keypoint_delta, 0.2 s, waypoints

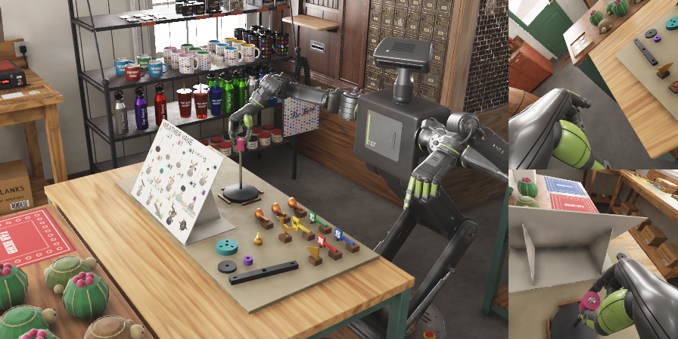R -51 784 1902, 0 94 -34, -100 1 4, 11, tips 16 28 124, 16 63 125, 6 45 63, -10 43 55, -22 42 51. L 446 735 1375, 0 100 0, 83 0 56, 72, tips 15 12 123, 15 -106 124, 6 -43 74, -10 -40 66, -22 -39 60. Base. Camera 1008, 0 42 91, 100 0 0

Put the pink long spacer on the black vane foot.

R500536499488500502510499501t502520494i502481493m500500501r500500500l500500500 L500500500496500498504500503t500500500i500500500m500500501r500500500l500500500 B500500500
